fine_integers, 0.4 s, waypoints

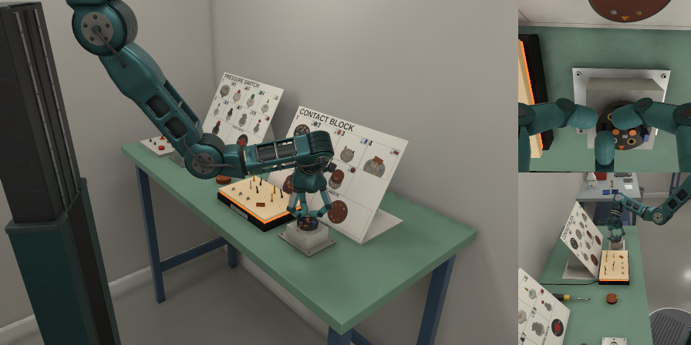R 521 27 63, 1 0 -100, 4 -100 0, 14, tips 0 -17 137, 14 8 136, -12 7 132. Base. Camera 289 -900 650, 10 90 -43, 99 -11 -1
52060,2694,6320,-31387,-644,-85,1449,0,-1668,13657,1429,825,13629,-1166,673,13214,0,0,0

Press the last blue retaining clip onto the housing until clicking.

52114,2708,5919,-31369,-651,-64,2275,0,-1671,13660,1529,925,13629,-1988,1136,14150,2,0,2
